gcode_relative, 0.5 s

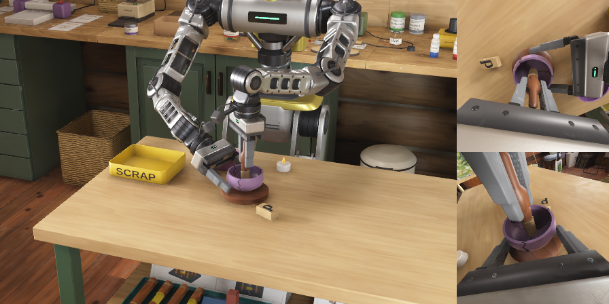R 572 51 36, 36 83 -43, 92 -40 0, 92. L 577 70 98, 0 0 -100, -78 -63 0, 25. Camera 2099 496 815, -87 -27 -40, -30 96 0

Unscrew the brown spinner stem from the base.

T1 G91 G1 X-0.1 Y0.2 Z0.0 A0.0 B0.0 C0.0 S91.6
T2 G91 G1 X0.5 Y-0.7 Z-0.9 A0.0 B0.0 C0.0 S43.6
